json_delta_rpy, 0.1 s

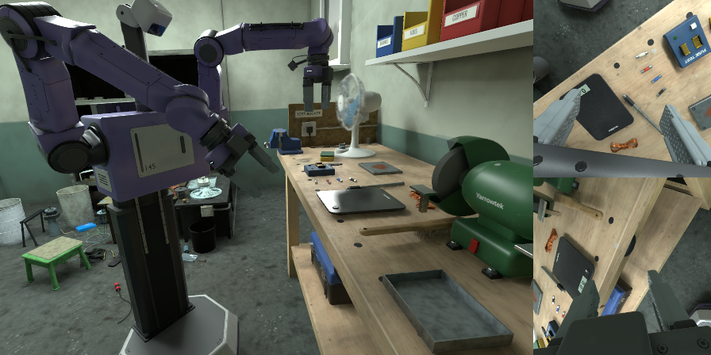R 557 -21 317, 47 48 -74, -4 -83 -56, 60. L 456 370 443, 0 0 -100, 0 100 0, 94. Camera 933 -440 501, -63 72 -30, 76 65 -4

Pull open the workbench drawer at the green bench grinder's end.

{"right": {"position": {"x": 8.4, "y": 3.8, "z": -10.7}, "rotation": {"roll": 3.7, "pitch": -2.1, "yaw": -0.1}}}
